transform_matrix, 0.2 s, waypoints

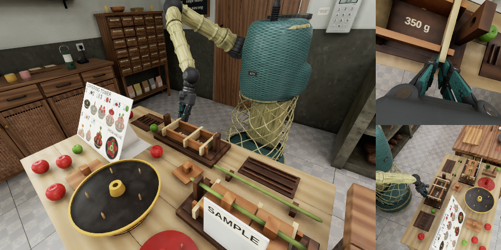R 724 -70 59, 36 6 -93, 17 -99 0, 11. Base. Camera 1211 587 540, -52 -66 -54, -76 64 -5
matrix: 0.919 0.169 0.355 0.724 0.159 -0.986 0.058 -0.070 0.360 0.003 -0.933 0.059; gripper: 0.011
base: 0.000 0.000 0.000

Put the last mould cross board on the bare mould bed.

matrix: 0.922 0.169 0.348 0.724 0.161 -0.986 0.054 -0.070 0.352 0.006 -0.936 0.055; gripper: 0.000
